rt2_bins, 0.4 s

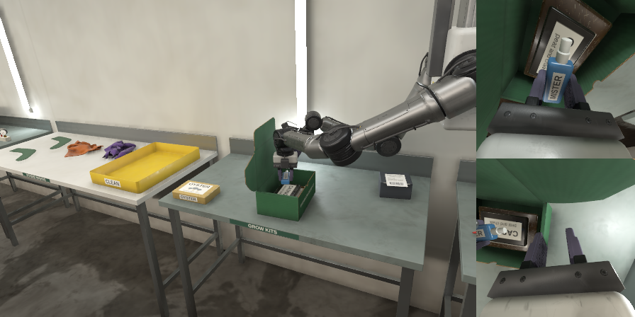R 593 -188 169, 48 7 -88, 20 -98 3, 35. L 594 -13 131, 0 0 -100, -99 -16 0, 33. Base. Camera 300 1194 710, 36 -86 -36, -93 -35 -9

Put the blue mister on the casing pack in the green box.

0 128 128 128 128 128 128 159 127 128 97 128 128 128 181 128 128 128
